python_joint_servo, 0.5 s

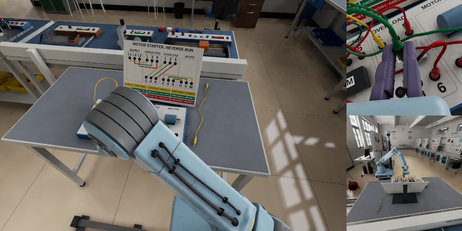R joints -71 47 -9 106 118 -77 172, 452 393 930, 90 -32 -31, -33 -94 0, 10. Torso joints 496. Base. Head 8 50. Camera 17 195 1479, 64 9 -77, 14 -99 0
arm.servo_j([-1.231, 0.817, -0.155, 1.851, 2.064, -1.349, 3.005])
arm.gripper.move(0.010)
torso.move(0.496)
base.move(0.000, 0.000, 0.000)
head.move(0.140, 0.871)

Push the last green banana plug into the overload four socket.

arm.servo_j([-1.453, 0.929, -0.395, 1.872, 2.136, -1.161, 3.008])
arm.gripper.move(0.000)
torso.move(0.497)
